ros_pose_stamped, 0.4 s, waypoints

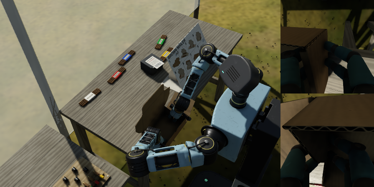R 417 -110 25, 31 -14 -94, 6 99 -13, 0, tips 18 -7 131, 19 7 130, -19 6 131, -19 -8 130. L 381 125 29, 6 -26 -96, 3 97 -26, 4, tips 19 0 128, 19 -20 129, -19 -19 129, -19 1 128. Base. Camera -124 867 1495, 42 -52 -75, -81 -58 -6
right_pose: {position: {x: 0.4167, y: -0.1098, z: 0.0246}, orientation: {x: 0.021, y: 0.985, z: -0.067, w: 0.158}}
right_gripper: {position: 0.0000}
right_thumb: {thumb_x: 0.0184, thumb_y: -0.0072, thumb_z: 0.1310}
right_index: {index_x: 0.0186, index_y: 0.0075, index_z: 0.1301}
right_middle: {middle_x: -0.0186, middle_y: 0.0061, middle_z: 0.1308}
right_ring: {ring_x: -0.0186, ring_y: -0.0083, ring_z: 0.1303}
left_pose: {position: {x: 0.3809, y: 0.1253, z: 0.0293}, orientation: {x: 0.011, y: 0.991, z: -0.131, w: 0.033}}
left_gripper: {position: 0.0038}
left_thumb: {thumb_x: 0.0189, thumb_y: 0.0002, thumb_z: 0.1281}
left_index: {index_x: 0.0186, index_y: -0.0198, index_z: 0.1292}
left_middle: {middle_x: -0.0186, middle_y: -0.0194, middle_z: 0.1291}
left_ring: {ring_x: -0.0186, ring_y: 0.0006, ring_z: 0.1277}
base: {forward: 0.0000, left: 0.0000, turn_left: 0.000}

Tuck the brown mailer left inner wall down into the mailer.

right_pose: {position: {x: 0.4160, y: -0.1103, z: 0.0203}, orientation: {x: 0.021, y: 0.985, z: -0.067, w: 0.155}}
right_gripper: {position: 0.0096}
right_thumb: {thumb_x: 0.0183, thumb_y: -0.0157, thumb_z: 0.1314}
right_index: {index_x: 0.0186, index_y: 0.0162, index_z: 0.1306}
right_middle: {middle_x: -0.0186, middle_y: 0.0148, middle_z: 0.1310}
right_ring: {ring_x: -0.0186, ring_y: -0.0166, ring_z: 0.1309}
left_pose: {position: {x: 0.3814, y: 0.1238, z: 0.0297}, orientation: {x: 0.011, y: 0.991, z: -0.132, w: 0.034}}
left_gripper: {position: 0.0000}
left_thumb: {thumb_x: 0.0189, thumb_y: -0.0139, thumb_z: 0.1197}
left_index: {index_x: 0.0186, index_y: -0.0008, index_z: 0.1211}
left_middle: {middle_x: -0.0186, middle_y: 0.0007, middle_z: 0.1210}
left_ring: {ring_x: -0.0186, ring_y: -0.0202, ring_z: 0.1130}
base: {forward: 0.0001, left: 0.0000, turn_left: 0.000}
